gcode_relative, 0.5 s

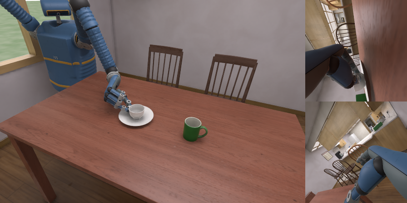R 654 -1 1014, 3 97 -24, 99 -1 11, 154, tips 26 -17 196, 37 167 199, 7 168 200, -22 168 194. L 460 924 802, 16 91 -38, -98 11 -15, 0, tips 27 -55 198, 32 -85 199, 11 -72 101, -18 -69 90. Camera 1147 1369 1360, -78 -33 -54, -41 91 3

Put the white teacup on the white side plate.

T1 G91 G1 X0.0 Y0.1 Z0.0
T2 G91 G1 X0.0 Y0.1 Z-0.4 A0.0 B0.0 C0.0 S24.7
T2 M100 (thumb) -0.1 14.0 0.0
T2 M100 (index) -4.2 -24.3 0.3
T2 M100 (middle) 0.0 2.1 14.3
T2 M100 (ring) 0.1 4.1 14.2
